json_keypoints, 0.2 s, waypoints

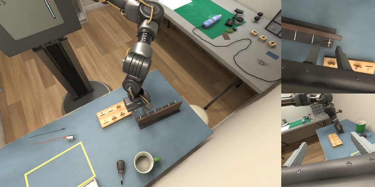R 398 -242 297, 34 92 -18, 94 -34 1, 110. L 637 174 70, 27 -6 -96, -21 -98 0, 39. Camera 845 13 719, -40 31 -86, 60 80 1
{"right": {"points": [357.8, -352.7, 318.1, 337.3, -219.6, 296.2, 459.4, -264.1, 297.4]}, "left": {"points": [604.2, 181.2, 185.8, 630.4, 144.9, 70.5, 642.9, 202.8, 70.4]}}

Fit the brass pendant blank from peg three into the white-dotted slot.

{"right": {"points": [357.2, -352.5, 318.5, 336.6, -219.4, 296.6, 458.8, -263.8, 297.9]}, "left": {"points": [623.8, 176.9, 176.2, 643.0, 142.6, 59.1, 655.6, 200.4, 59.1]}}
